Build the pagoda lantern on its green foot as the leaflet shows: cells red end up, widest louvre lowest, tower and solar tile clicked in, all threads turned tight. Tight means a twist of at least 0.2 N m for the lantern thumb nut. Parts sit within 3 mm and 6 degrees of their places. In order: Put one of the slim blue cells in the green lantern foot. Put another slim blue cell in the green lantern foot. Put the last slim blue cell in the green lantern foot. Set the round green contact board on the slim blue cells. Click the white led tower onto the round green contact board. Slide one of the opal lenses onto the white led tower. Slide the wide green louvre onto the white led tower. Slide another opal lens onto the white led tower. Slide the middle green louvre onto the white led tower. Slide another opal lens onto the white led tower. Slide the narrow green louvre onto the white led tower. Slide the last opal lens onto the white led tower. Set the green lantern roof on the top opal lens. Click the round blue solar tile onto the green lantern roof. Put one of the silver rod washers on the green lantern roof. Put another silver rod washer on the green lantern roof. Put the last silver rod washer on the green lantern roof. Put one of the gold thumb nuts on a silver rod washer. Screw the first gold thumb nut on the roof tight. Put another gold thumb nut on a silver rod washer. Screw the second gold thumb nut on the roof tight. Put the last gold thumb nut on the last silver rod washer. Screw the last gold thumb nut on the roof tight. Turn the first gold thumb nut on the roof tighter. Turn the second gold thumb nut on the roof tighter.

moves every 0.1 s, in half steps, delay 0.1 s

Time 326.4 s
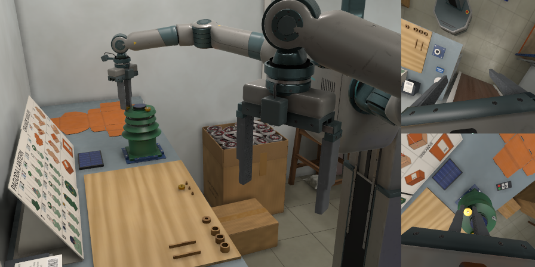C522 R419640665500600500557500582034e505565668 L528588394500600500574500433128e605552373

R501496496500386500500
R501498494500370500500
R503498493500366500500
R503498493500364500500
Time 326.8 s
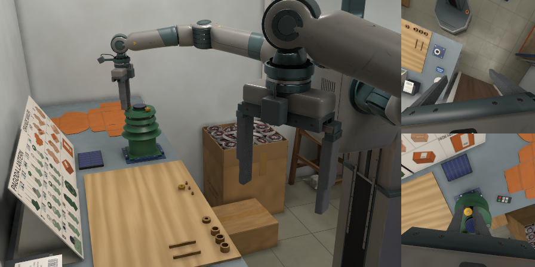C522 R419640664500600500502500600028e504566668 L528588394500600500574500433128e605552373

R505498495500364500500
R505496495500364500500e497496496
R508498497500364500500
R508496497500370500500
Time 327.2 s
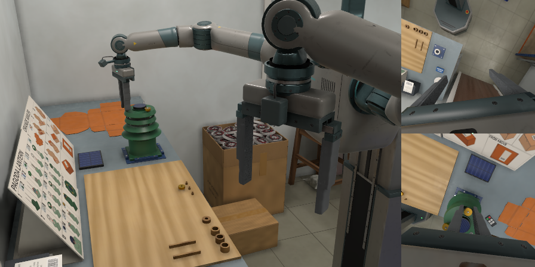C522 R419640664500600500433500575028e505566669 L528588394500600500574500433128e605552373

R506498497500406500500
R504498499500454500472
R500498500500520500500
R500498502500576500500
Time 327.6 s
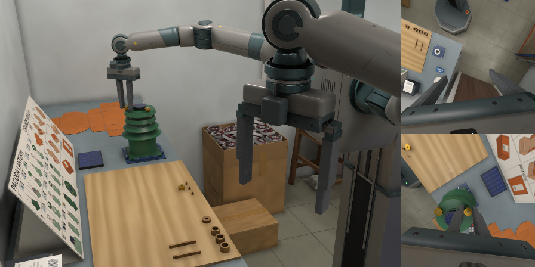C522 R420640663500600500407500536028e505566669 L528588394500600500574500433128e605552373

R498498502500614500500
R499498504500630500500
R501498504500634500500
R501498504500636500500e494492491
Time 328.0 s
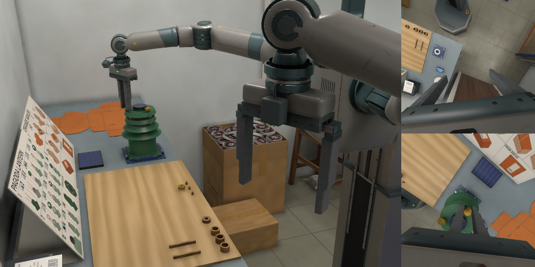C522 R419640664500600500435500576023e505566668 L528588394500600500574500433128e605552373

R503498506500636500500
R503498506500636500500
R505498505500636500500
R505496503500630500500
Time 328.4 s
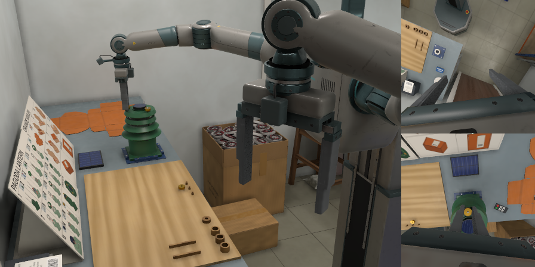C522 R419640665500600500513500599023e504565668 L528588394500600500574500433128e605552373

R505496503500594500500
R504496501500554500500
R504496499
hold
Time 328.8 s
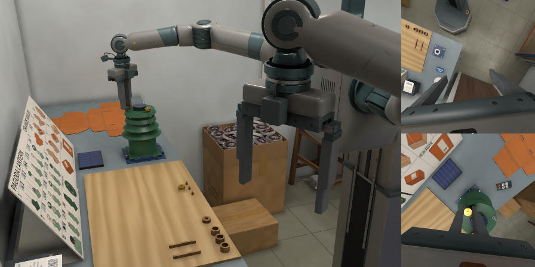C522 R419640665500600500559500581023e504565668 L528588394500600500574500433128e605552373

hold
hold
R504496497500458500510
R501496496500416500506
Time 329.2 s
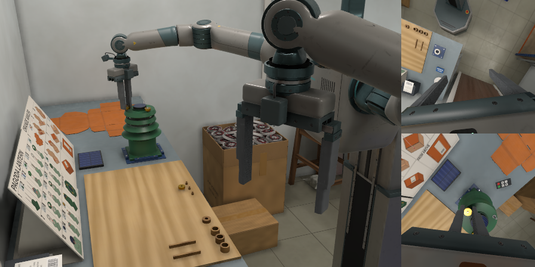C522 R419640665500600500560500580023e505565668 L528588394500600500574500433128e605552373

R501496494500382500500
R501498494500370500500e495502493
R503500493500366500500
R503498493500364500500
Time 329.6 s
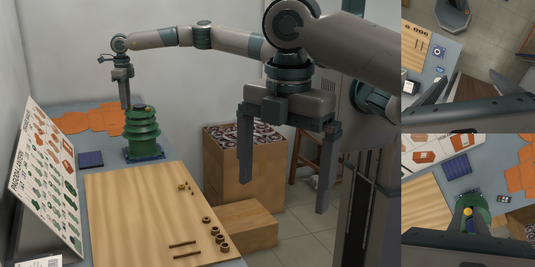C522 R419640665500600500512500599029e504566668 L528588394500600500574500433128e605552373

R505498495500364500500
R505498495498364500500
R507498495498364500500e500502500
R508498497498370500500e498496498
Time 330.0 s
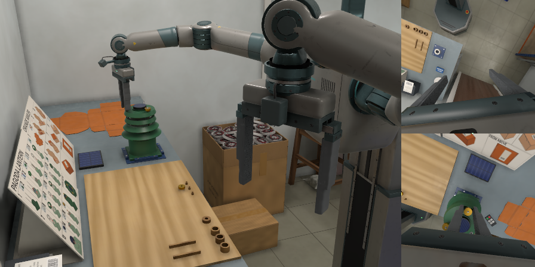C522 R419640664500600500434500575029e505567669 L528588394500600500574500433128e605552373

R506498499500406500500e500498498
R504498499500454500472
R502496500500520500500
R500498502500576500500
